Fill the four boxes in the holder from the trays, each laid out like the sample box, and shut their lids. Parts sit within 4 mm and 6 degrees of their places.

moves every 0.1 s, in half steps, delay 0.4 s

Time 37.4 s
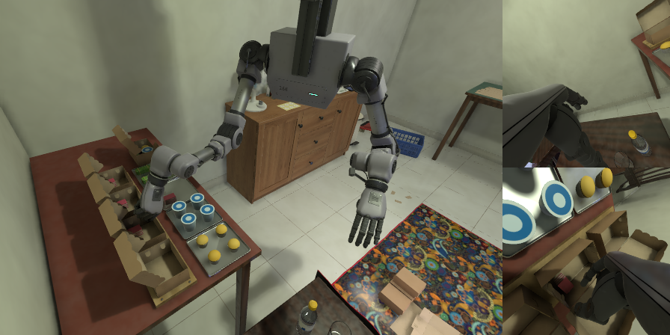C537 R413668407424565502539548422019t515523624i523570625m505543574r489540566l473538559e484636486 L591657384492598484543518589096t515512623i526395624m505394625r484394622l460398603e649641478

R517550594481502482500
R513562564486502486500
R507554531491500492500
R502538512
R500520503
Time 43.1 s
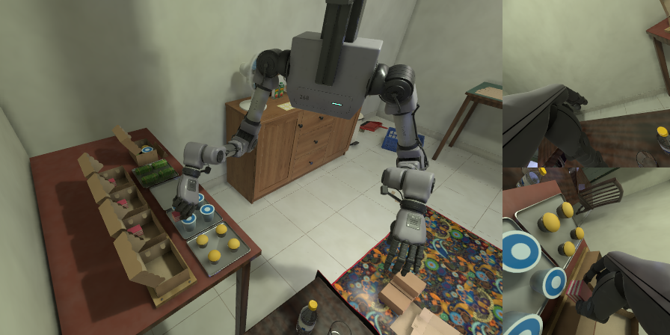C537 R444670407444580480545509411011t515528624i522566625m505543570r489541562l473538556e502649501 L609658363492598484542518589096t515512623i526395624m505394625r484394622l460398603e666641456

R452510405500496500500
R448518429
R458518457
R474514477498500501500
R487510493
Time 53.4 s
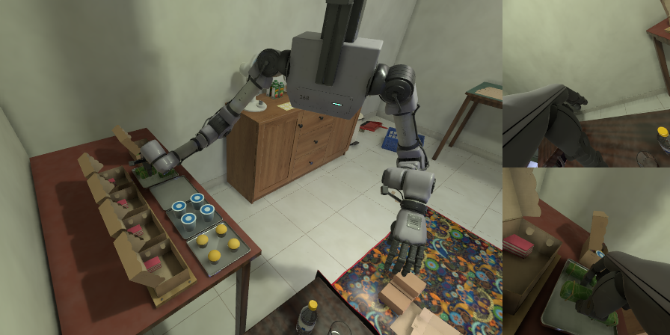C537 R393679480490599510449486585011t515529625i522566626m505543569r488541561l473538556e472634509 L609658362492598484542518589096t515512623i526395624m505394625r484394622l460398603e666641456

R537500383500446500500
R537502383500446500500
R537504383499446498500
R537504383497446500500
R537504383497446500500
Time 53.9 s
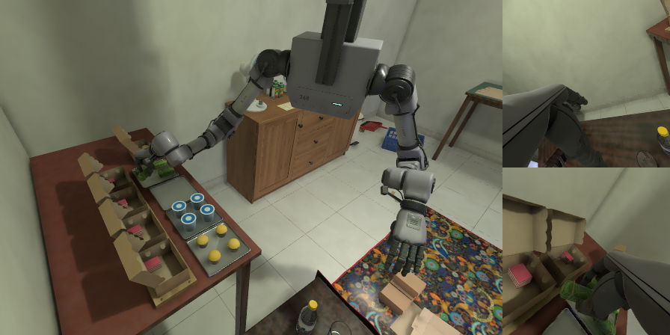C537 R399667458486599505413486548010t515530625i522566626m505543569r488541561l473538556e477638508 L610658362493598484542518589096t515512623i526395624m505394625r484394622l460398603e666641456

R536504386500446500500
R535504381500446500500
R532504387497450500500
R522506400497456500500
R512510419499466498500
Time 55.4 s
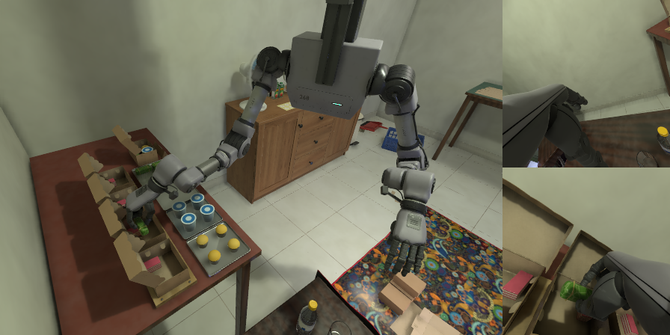C537 R415670395489599491411486456010t515530625i522566626m505543569r488541561l473538556e492638474 L610658362492598484542518589096t515512623i526395624m505394625r484394622l460398603e666641456

R500556500
R501544502
R500528500
R500518500t500503499i500497499m500500499l500501499
Rt500501500i500499500m500500499l500500499
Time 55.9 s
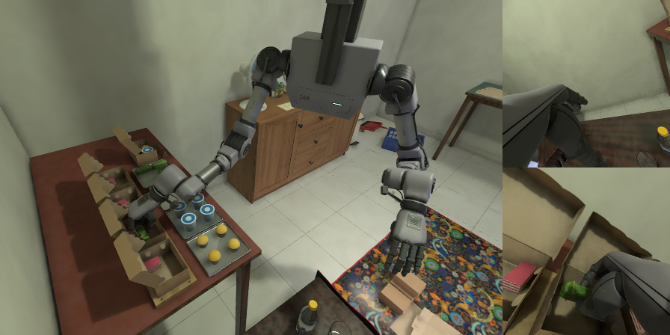C537 R415681395489599491411486457010t515530625i522566626m505543569r488541561l473538556e493638473 L610658362492598484542518589096t515512623i526395624m505394625r484394622l460398603e666641456

Rt500499500i500501500m500500501l500499500
Rm500500501l500499501
R498500501t500499500i500501500
Rt500499500i500501500
Rt500497500i500503500
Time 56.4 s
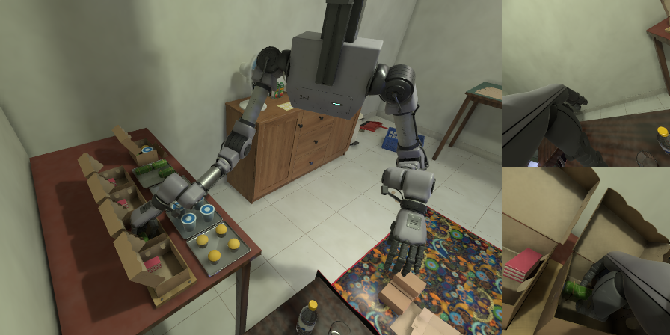C537 R415689395489599491411486457011t515529625i522566626m505543568r488541561l473538555e493638473 L610658362492598484542518589096t515512623i526395624m505394625r484394622l460398603e666641456

Ri500503500
Rt500497500m500500501r500500501
Ri500499500m500500503r500499503l500500502
R500496500m500500504r500499504l500500503
R500482500
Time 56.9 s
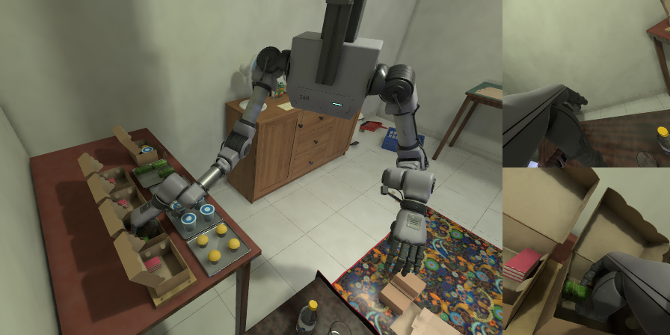C537 R415689395489599491411486457014t515527625i522569626m505543569r488541561l473537556e493638473 L610658362492598484542518589096t515512623i526395624m505394625r484394622l460398603e666641456

R500468500503496500500m500500502r500500502
R501470502504480502500l500500501
R503482503506464501500t501503500i500497500r500500501
R502490506507450502500t500507500i499494500
R501494504507440502500i499494500
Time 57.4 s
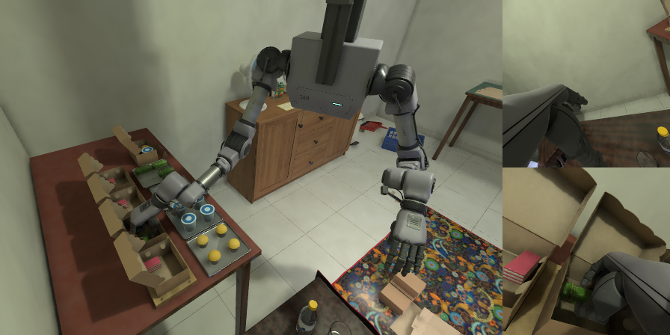C537 R415686395489599491411486457017t515524625i522569626m505543573r489540565l473537559e493638473 L610658362492598484542518589096t515512623i526395624m505394625r484394622l460398603e666641456

R504496505508436504500t500505499i499495499
R504498505508436504500t500501500i500498500
R505500506507436505500
R504498505505436506500
R505500506506438508500
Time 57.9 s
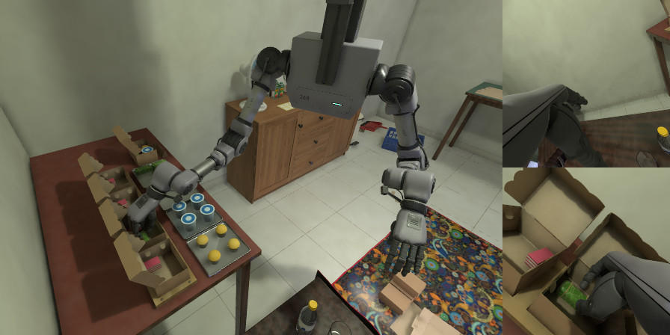C537 R415682396490599493435488425008t515530625i522563626m505543574r489540566l473537559e489639479 L610658362492598484542518589096t515512623i526395624m505394625r484394622l460398603e666641456

R507502505505438509500
R508504507505436509500
R508504507503436510500
R504508505502444509500
R504514505502454506500
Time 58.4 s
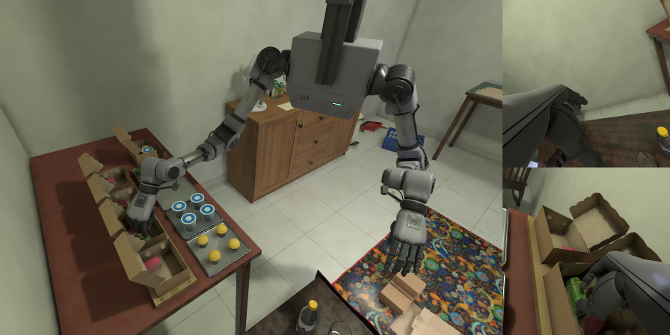C537 R417682397487599493488491401007t515531625i522562626m505543574r489540566l473537559e480635484 L609658362492598484542518589096t515512623i526395624m505394625r484394622l460398603e666641456

R504524505501468504500
R501534502501482504500
R499532498499492508500
R495520494497498515500
R490510490494500525500
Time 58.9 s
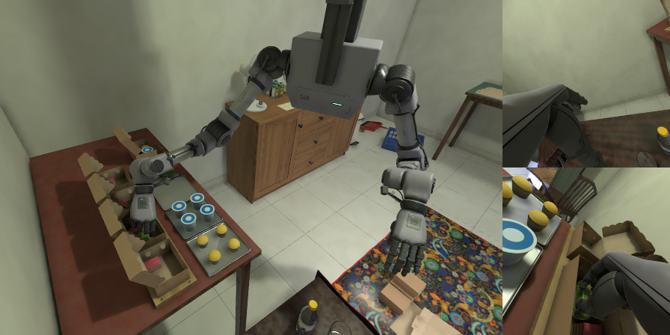C537 R418685398484598488538494408007t515531625i522562626m505543574r489540566l473537559e473629481 L610658362492598484542518589096t515512623i526395624m505394625r484394622l460398603e666641456

R487504487492498532500
R490502488491498528500
R492500491494500518500
R491498492498500510500
R492500493
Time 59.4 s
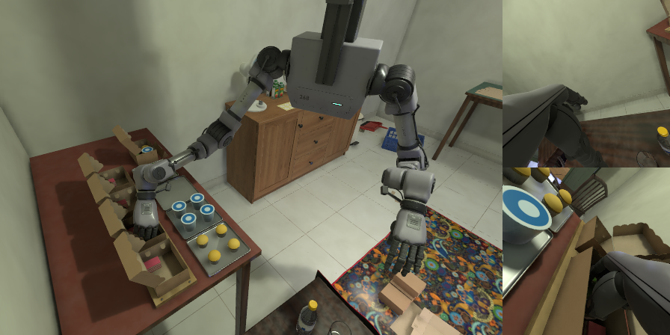C537 R416690397471594484543498410007t515531625i522562626m505543574r489540566l473537559e474630479 L609658362492598484542518589096t515512623i526395624m505394625r484394622l460398603e666641456

R493500495
R499496498
R505476503
R510452510
R510436510
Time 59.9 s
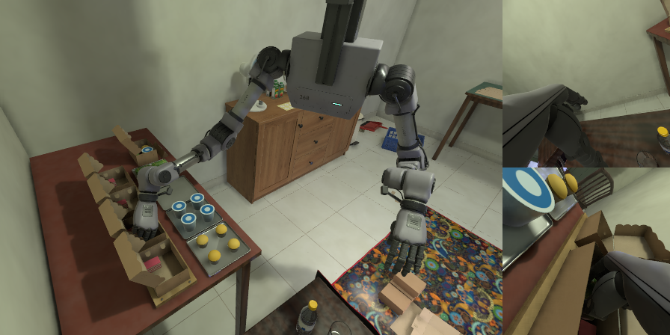C537 R414690395460590481544501410007t515531625i522562626m505543574r489540566l473537559e477632480 L609658362492598484542518589096t515512623i526395624m505394625r484394622l460398603e666641456

R506434508
R504450502500500500500
R503468500
R501486502
hold
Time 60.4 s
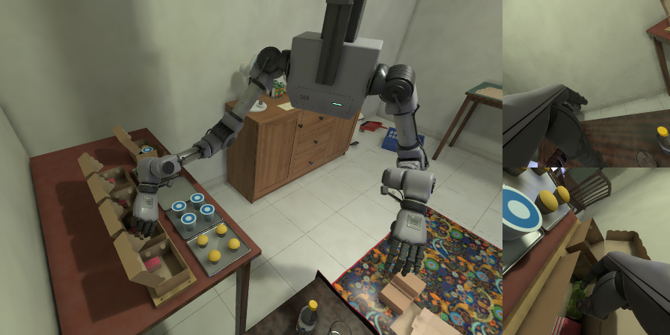C537 R415680396460589481544501410007t515531625i522562626m505543574r489540566l473537559e477634484 L610658362492598484542518589096t515512623i526395624m505394625r484394622l460398603e666641456

R500500500
hold
R501498502500502500500i500501500
R509492511499514498500t500496500i500504500
R518486522496530495500t500493500i501508500
R522484536495544494500t500490500i501510500
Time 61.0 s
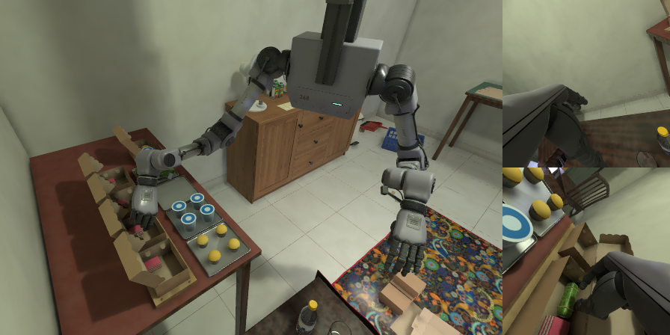C537 R416674396460589481544500410007t515531625i522562626m505543574r489540566l473537559e476634486 L610658362492598484542518589096t515512623i526395624m505394625r484394622l460398603e666641456

R516482549494556492500
R504484556492562491500
R492490560494564489500
R480498565494562489500
R472502567494562492500
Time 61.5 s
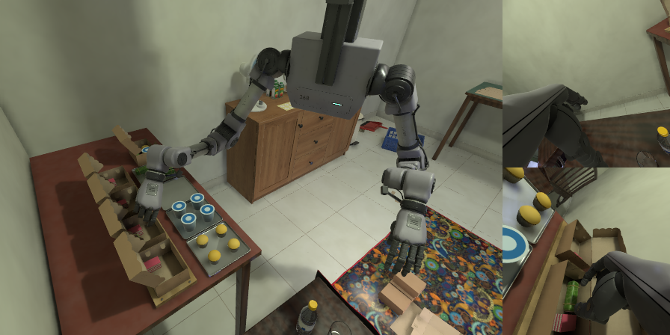C537 R419670403459590488521497402020t515522625i523571626m505543574r489540566l473537559e480638492 L610658362492598484542518589096t515512623i526395624m505394625r484394622l460398603e666641456

R465504572494564492500
R463506571494564489500
R461508573494564489500
R461506573495564491500
R462506574494564492500
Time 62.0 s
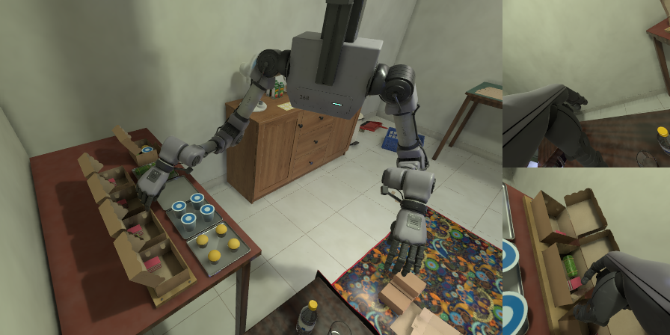C537 R415669420465594505464491407023t515520625i523573626m505543574r489540566l473537559e485642505 L610658362492598484542518589096t515512623i526395624m505394625r484394622l460398603e666641456

R463506571492564493500
R464506573492564496500
R464506573493562501500
R464506573491564505500
R464508573492564506500
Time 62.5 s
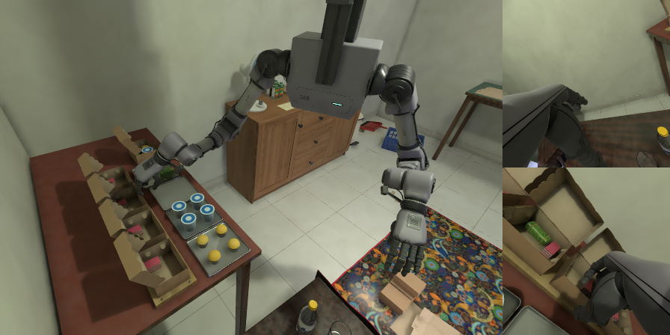C537 R406671440480597515418492444023t515520625i523573626m505543574r489540566l473537559e481640513 L610658362492598484542518589096t515512623i526395624m505394625r484394622l460398603e666641456

R465508574492564506500
R463506576491564508500
R463506576491564508500
R465506574491564508500
R465506572491562505500
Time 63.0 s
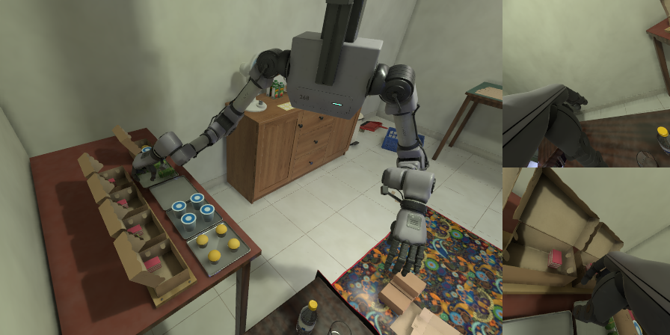C537 R397673460487598516401487499023t515520625i523573626m505543574r489540566l473537559e477637518 L610658362492598484542518589096t515512623i526395624m505394625r484394622l460398603e666641456

R462508574491564505500
R464510573492562506500
R465516572492562506500
R471524562492552506500
R478530549494542505500
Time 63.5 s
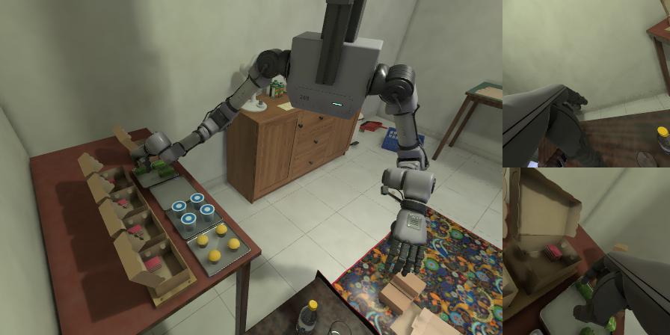C537 R388674480491599514418485555023t515520625i523573626m505543574r489540566l473537559e471633520 L610658362492598484542518589096t515512623i526395624m505394625r484394622l460398603e666641456

R487532531497526503500
R494528512498512501500
R500516503
hold
R500500500501500502500
